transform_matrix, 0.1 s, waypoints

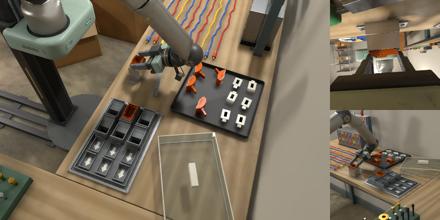R 434 -25 79, -90 0 -43, 0 -100 0, 61. Base. Camera 774 -690 814, -19 54 -82, 94 35 2
matrix: 0.431 -0.004 -0.902 0.434 -0.003 -1.000 0.003 -0.025 -0.902 0.002 -0.431 0.079; gripper: 0.061
base: 0.000 0.000 0.000

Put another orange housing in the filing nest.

matrix: 0.436 -0.006 -0.900 0.433 -0.008 -1.000 0.002 -0.025 -0.900 0.007 -0.436 0.079; gripper: 0.072
